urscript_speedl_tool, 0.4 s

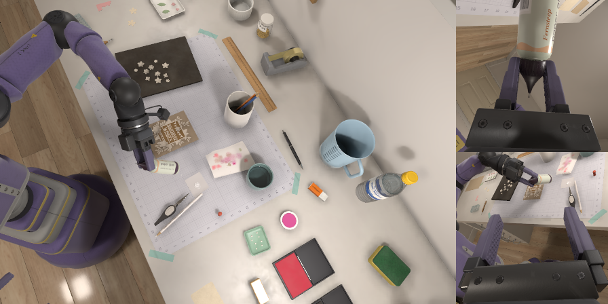R -264 552 -71, 57 26 78, 68 37 -63, 68. L -126 723 197, 21 64 -74, 72 -61 -33, 25. Camera 1627, 10 95 31, 99 -10 0

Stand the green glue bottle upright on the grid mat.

speedl(in_tool([0.000, 0.000, 0.000, 0.00, 0.00, 0.00]), a=5) # right
rq_move(0) # right
speedl(in_tool([-0.016, -0.033, 0.047, -0.09, -0.20, -1.06]), a=5) # left
rq_move(176) # left
